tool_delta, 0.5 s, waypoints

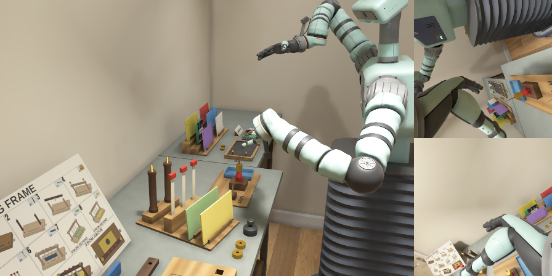R 227 198 1463, -58 19 -79, -74 29 61, 81, tips 13 -10 103, 18 89 104, 3 90 105. L 157 459 1261, -54 57 62, -75 0 -66, 81, tips 13 10 103, 18 -89 104, 3 -90 105. Base. Camera 695, 0 33 94, 100 0 0

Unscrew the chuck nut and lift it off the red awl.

R363429539544471584500 L500500500t500500500i500500500m500500500 B500500500
